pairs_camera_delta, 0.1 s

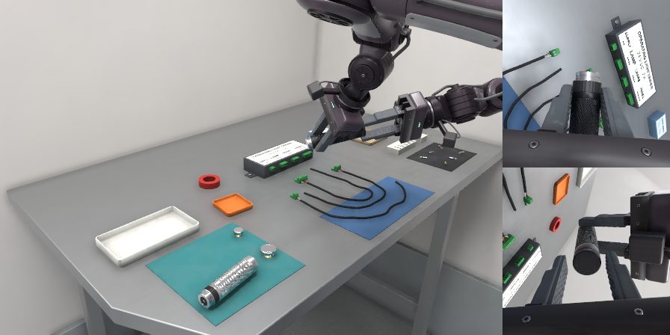R 253 -85 908, -97 25 5, -18 -56 -81, 40. L 149 -61 908, -33 58 74, -18 -81 55, 29. Camera 472, 0 -91 -41

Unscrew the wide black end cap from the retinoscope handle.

R: position x=-1 y=+0 z=+0 rotation rx=-25.1 ry=+6.3 rz=+1.1 | L: position x=+0 y=+0 z=+0 rotation rx=+0.1 ry=+0.0 rz=+0.0 grip=-10
